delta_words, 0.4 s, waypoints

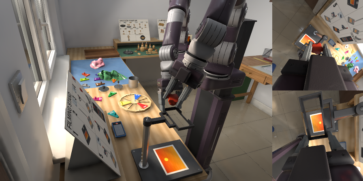R 163 421 632, 10 94 -33, -95 0 -30, 68. L 131 300 494, -33 94 -2, -75 -25 62, 38. Base. Camera 688, 2 48 88, 100 -4 0

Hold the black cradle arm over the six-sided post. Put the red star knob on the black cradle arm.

R right 0 tipaway 0 close 10 L left 61 down 33 away 29 tipnear 11 cw 24 tipright 2 close 10
